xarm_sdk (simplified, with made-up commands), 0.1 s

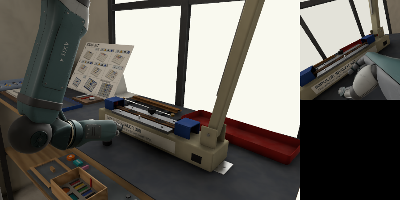R 119 -435 47, 61 -67 -42, -73 -68 0, 26, tips 15 18 124, 15 75 125, 6 43 74. Base. Camera -354 -82 310, 63 -72 -28, -74 -67 3
arm.set_servo_cartesian([118.9, -435.3, 47.5, 179.7, -64.9, -47.0])
arm.set_gripper_position(230)
arm.move_thumb(15.1, 18.4, 124.2)
arm.move_index(15.0, 75.4, 125.2)
arm.move_middle(6.4, 43.2, 73.7)
base.move(0.0, 0.0, 0.0)

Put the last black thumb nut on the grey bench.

arm.set_servo_cartesian([118.9, -435.4, 55.4, 179.6, -65.0, -47.0])
arm.set_gripper_position(234)
arm.move_thumb(15.0, 17.8, 124.2)
arm.move_middle(6.3, 43.9, 73.5)
